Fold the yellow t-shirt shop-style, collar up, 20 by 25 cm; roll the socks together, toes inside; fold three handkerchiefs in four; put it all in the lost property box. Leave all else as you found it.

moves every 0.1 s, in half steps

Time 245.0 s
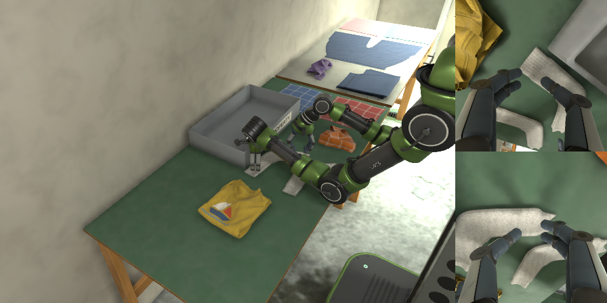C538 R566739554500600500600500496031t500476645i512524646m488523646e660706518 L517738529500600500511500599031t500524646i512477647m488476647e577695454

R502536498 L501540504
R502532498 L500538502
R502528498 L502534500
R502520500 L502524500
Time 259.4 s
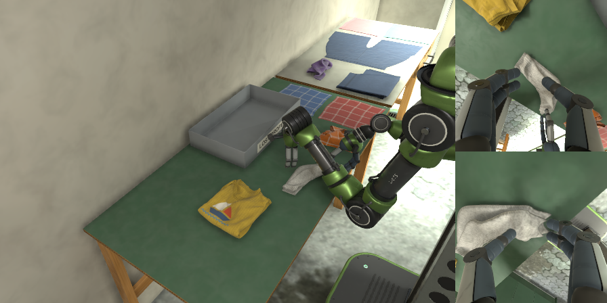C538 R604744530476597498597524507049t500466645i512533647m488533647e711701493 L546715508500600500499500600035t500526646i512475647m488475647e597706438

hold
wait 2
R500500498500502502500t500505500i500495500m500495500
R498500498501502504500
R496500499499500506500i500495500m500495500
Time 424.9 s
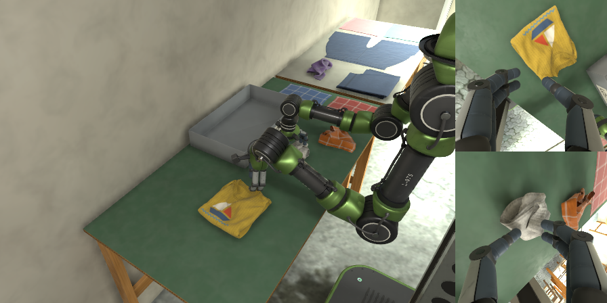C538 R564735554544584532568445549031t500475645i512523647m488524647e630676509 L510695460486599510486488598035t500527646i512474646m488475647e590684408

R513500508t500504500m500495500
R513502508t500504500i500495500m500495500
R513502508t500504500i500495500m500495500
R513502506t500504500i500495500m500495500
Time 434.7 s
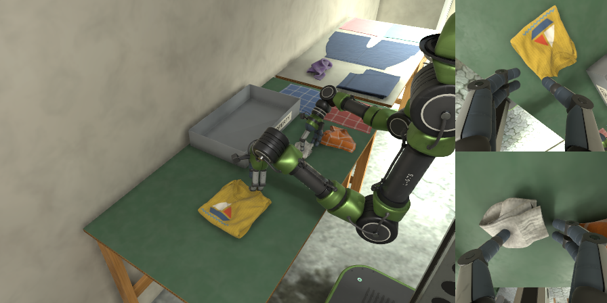C538 R578744566487599489576517563069t500456645i512542646m488542646e650681514 L510695460486599510486488598035t500527646i512474646m488475647e590684408

R509500505500500500500
R508500503t500501500
R508500503
hold
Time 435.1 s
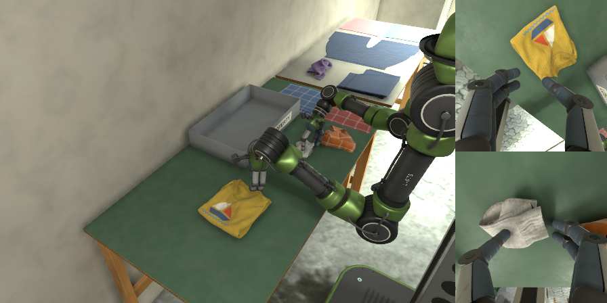C538 R579744567487599489576517563068t500457645i512542646m488542646e650681514 L510695460486599510486488598035t500527646i512474646m488475647e590684408

R504500501
hold
hold
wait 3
R504492501495500507500
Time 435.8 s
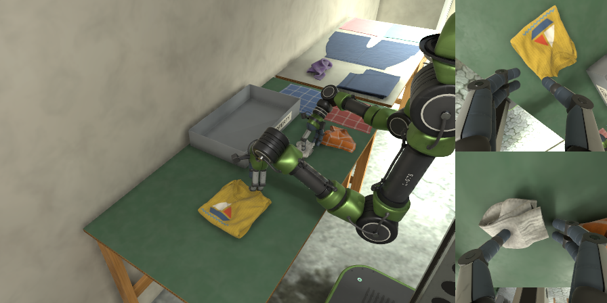C538 R580744568487599489576517563068t500457645i512542646m488542646e650681514 L510695460486599510486488598035t500527646i512474646m488475647e590684408

R507488505488500514500
R509484507482500520500
R509486505481500523500
R506488503481500525500
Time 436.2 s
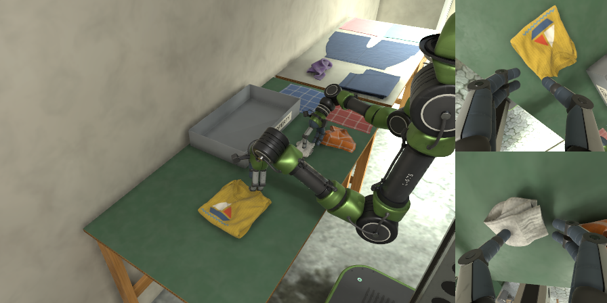C538 R581742568478596482574528561068t500457645i512542646m488542646e651680516 L510695460486599510486488598035t500527646i512474646m488475647e590684408

R504492501481500523500
R496494497486500518500
R487498490491500511500
R473498481
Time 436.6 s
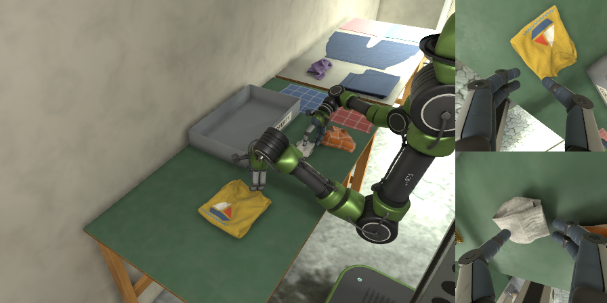C538 R580741568468591474570541558068t500457645i512542646m488542646e651680519 L510695460486599510486488598035t500527646i512474646m488475647e590684408

R464498474496500502500
R464498472
R467500476
R478500483505500495500
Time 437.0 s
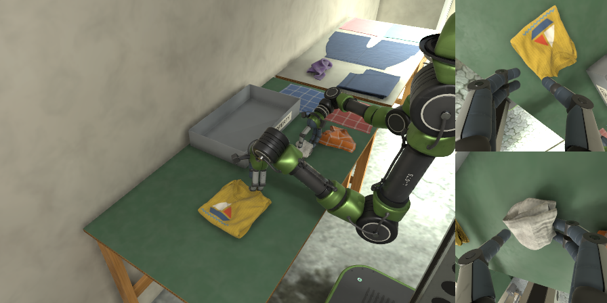C538 R574741564467590472570543557068t500457645i512542646m488542646e650680518 L510695460486599510486488598035t500527646i512474646m488475647e590684408

R484502488513500488500
R493504491518500482500
R495506493518500480500
R497506494
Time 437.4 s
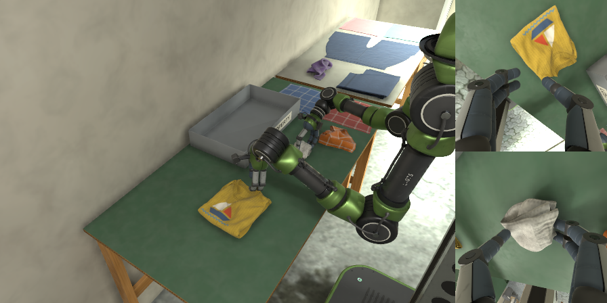C538 R572742563475595479573533560068t500457645i512542646m488542646e649680516 L510695460486599510486488598035t500527646i512474646m488475647e590684408

R500502498507500493500
hold
R502500500
hold
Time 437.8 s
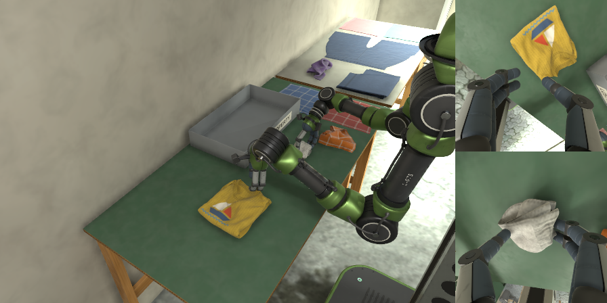C538 R572743563478596482574528561068t500457645i512542646m488542646e649680515 L510695460486599510486488598035t500527646i512474646m488475647e590684408

hold
R502498500t500508500i500491500m500491500
R504500501t500512500i500488500m500488500
R506500503t500512500i500488500m500488500
R509500505498500502500t500512500i500488500m500488500
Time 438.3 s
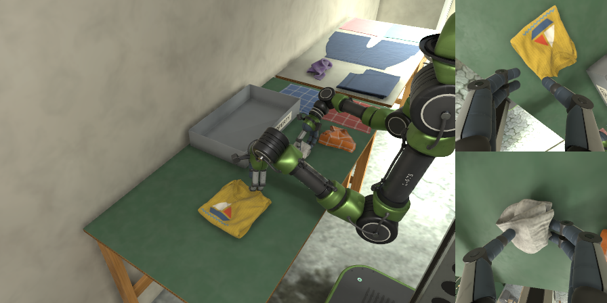C538 R572743563478596482574528561049t500467645i512533646m488533647e649680515 L510695460486599510486488598035t500527646i512474646m488475647e590684408

R511500507495500505500t500512500i500488500m500488500
R511498507495500507500t500504500i500496500m500496500
R509498507493500507500t500505498i500497499m500496499
R509498505493500509500t500509497i500494498m500493498
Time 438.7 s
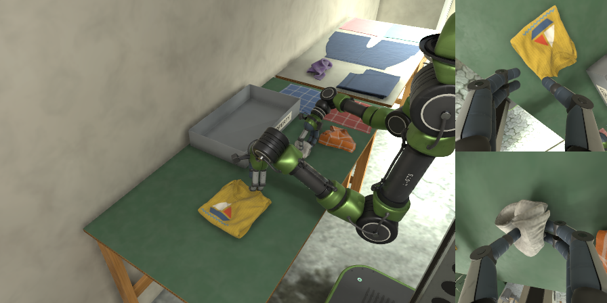C538 R574743564476595480573532561032t500475646i512524646m488524647e649680516 L510695460486599510486488598035t500527646i512474646m488475647e590684408

R509500505493500509500t500512497i500491498m500491498
R511500505491500511500
R511500505491500511500t500506498i500494499m500495499
R511498507489500511500t500505498i500495499m500495499
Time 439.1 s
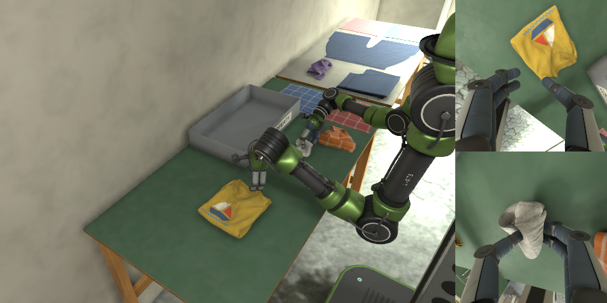C538 R575743565470592475571539559016t500484643i512518645m488517645e649680518 L510695460486599510486488598035t500527646i512474646m488475647e590684408

R511500507490500513500t500505499
R509500507488500516500i500496500
R511500507486500518500t500504500i500497500m500498500
R511500507484500518500t500503499i500498500
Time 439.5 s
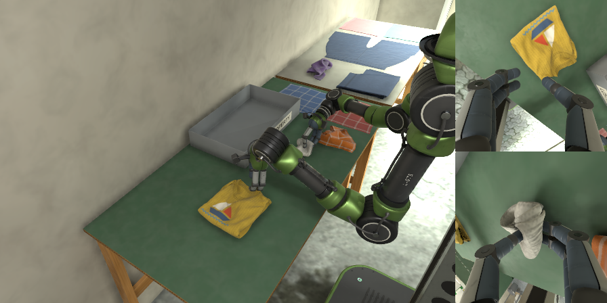C538 R576743566463587469567548556014t500485644i512517645m488516645e650679521 L510695460486599510486488598035t500527646i512474646m488475647e590684408

R509500505488500514500t500501500m500499500
Ri500499500m500500501
Rt500500501i500500501
Rt500500501i500501501m500501501
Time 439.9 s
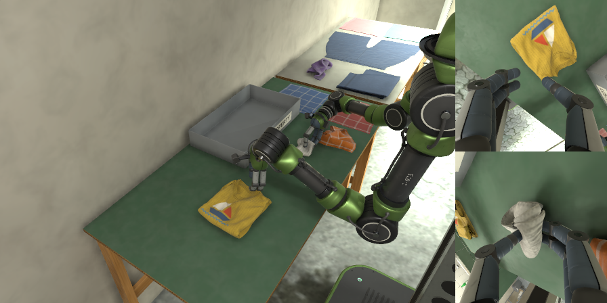C538 R577743567457583465564555553018t500483645i512518646m488517646e650678523 L510695460486599510486488598035t500527646i512474646m488475647e590684408

hold
Ri500499500m500499500
hold
Rm500499500
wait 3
Rt500501500
hold
hold
R502496500
R502494500t500498500i500502500m500503500
R502492500500500502500t500489500i500510500m500510500
Rt500483500i500516500m500517500
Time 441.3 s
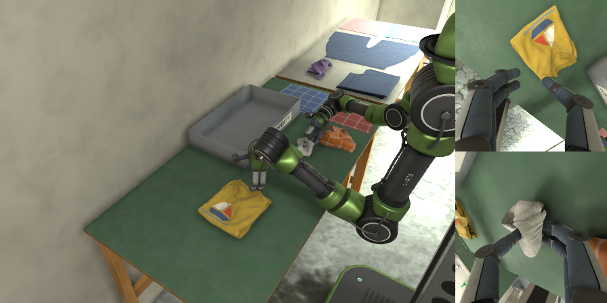C538 R577743567457583465564555553024t500479646i512521647m488520647e650678523 L510695460486599510486488598035t500527646i512474646m488475647e590684408

R502492498t500484499i500515500m500515500
hold
R502492498
R502492500m500502500
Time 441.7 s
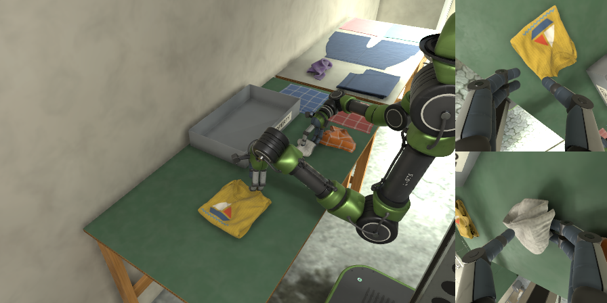C538 R577742567457583465564556553053t500464645i512535647m488534647e650678523 L510695460486599510486488598035t500527646i512474646m488475647e590684408

R502492500
R502492500
R504490501501500496500
R509488505505500493500
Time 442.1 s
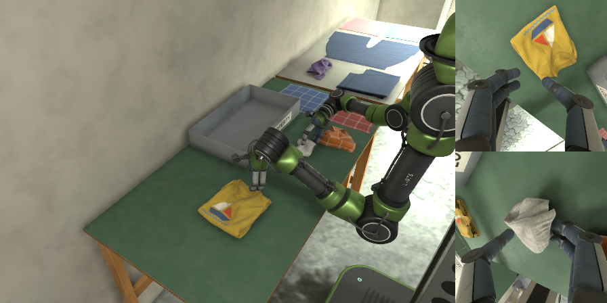C538 R577741567457583465564556553055t500463645i512536647m488535647e650678522 L510695460486599510486488598035t500527646i512474646m488475647e590684408

R509486507507500491500
R509484505509500491500
R504482501514498484500
R499480496521496477500
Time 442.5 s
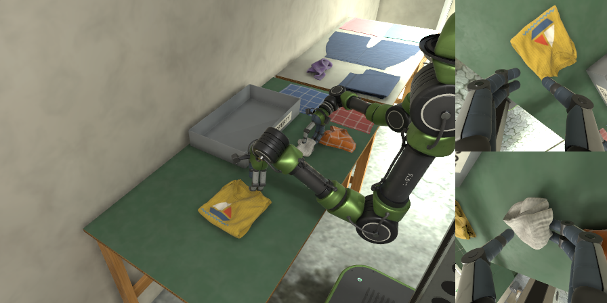C538 R579738568462587469567549556055t500463645i512536647m488535647e651679521 L510695460486599510486488598035t500527646i512474646m488475647e590684408

R495476493526496470500
R491474491528496468500
R489470489530496468500
R486468486530496468500
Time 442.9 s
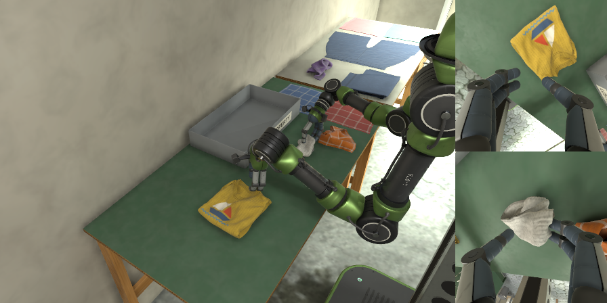C538 R578736568476595480572531562055t500463645i512536647m488535647e650680517 L510695460486599510486488598035t500527646i512474646m488475647e590684408

R482464484530496470500
R477462481528496470500
R475460477528496468500
R473462475526496470500
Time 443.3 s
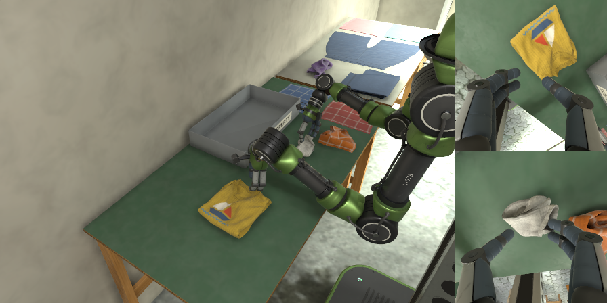C538 R575730565496600497573504568055t500463645i512536647m488535647e647680514 L510695460486599510486488598035t500527646i512474646m488475647e590684408

R480470482519496477500
hold
R498492496
hold
